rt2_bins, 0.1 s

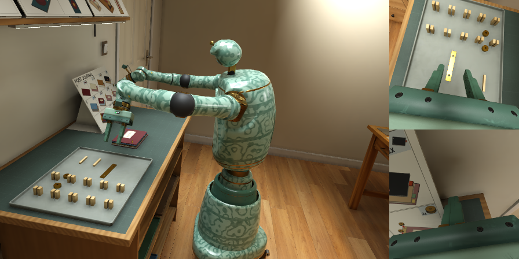R 820 -315 126, 85 0 -53, -1 -100 -1, 0. L 569 439 127, 8 56 -82, 99 -12 1, 42. Base. Camera 222 1498 632, 3 -93 -37, -99 -7 11

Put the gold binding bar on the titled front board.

0 128 133 128 128 128 128 254 128 128 128 128 128 128 158 128 128 128
